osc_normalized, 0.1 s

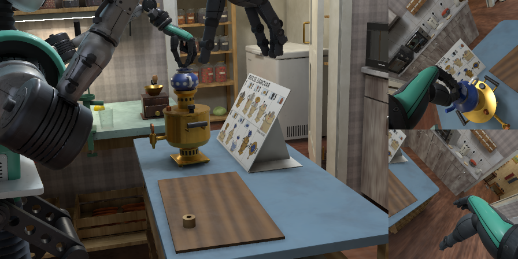R 366 -470 467, 1 0 -100, 100 1 1, 96, tips 15 -12 123, 21 106 124, 4 106 125, -13 107 122, -28 104 102. L 615 343 354, 0 0 -100, -91 42 0, 6, tips 15 -34 125, 24 -53 125, 6 -57 126, -10 -43 56, -22 -42 51. Base. Camera -4 -1128 546, 39 88 -26, 91 -41 -5

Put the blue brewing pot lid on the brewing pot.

[0.000, 0.000, 0.000, 0.000, 0.000, 0.000, -1.00, 0.000, 0.000, 0.000, 0.000, 0.000, 0.000, 0.000, 0.000, 0.000, 0.000, 0.000, 0.000, 0.000, 0.000, 0.000, 0.000, 0.000, 0.000, 0.000, 0.000, 0.000, 1.00, 0.000, 0.000, 0.000, 0.000, 0.000, 0.000, 0.000, 0.000, 0.000, 0.000, 0.000, 0.000, 0.000, 0.000, 0.000, 0.000, 0.000, 0.000]
